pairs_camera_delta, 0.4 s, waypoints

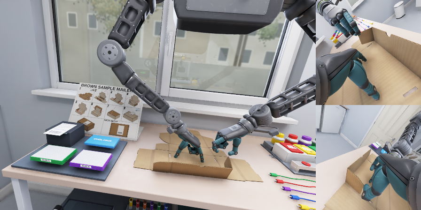R 268 206 585, -26 93 24, -96 -22 -19, 31, tips 15 14 109, 16 78 107, 6 43 72, -10 41 63. L 145 248 653, -9 96 28, -99 -12 12, 75, tips 14 14 122, 15 -108 123, 6 -44 75, -10 -40 66. Base. Camera 1230, 9 -96 -27

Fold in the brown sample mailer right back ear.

R: position x=+17 y=-3 z=+24 rotation rx=-0.4 ry=+2.0 rz=-0.2 grip=-2 thumb thumb_x=+1 thumb_y=+2 thumb_z=-3 index index_x=+0 index_y=+0 index_z=+0 middle middle_x=+0 middle_y=+1 middle_z=+1 ring ring_x=+0 ring_y=+0 ring_z=+1 | L: position x=-8 y=+18 z=-2 rotation rx=-0.4 ry=+0.3 rz=+0.6 grip=-15 thumb thumb_x=+9 thumb_y=-28 thumb_z=+6 index index_x=+5 index_y=+16 index_z=+5 middle middle_x=+0 middle_y=+0 middle_z=+0 ring ring_x=+0 ring_y=+0 ring_z=+0 | base forward=+0 left=+0 turn_left=+0.0
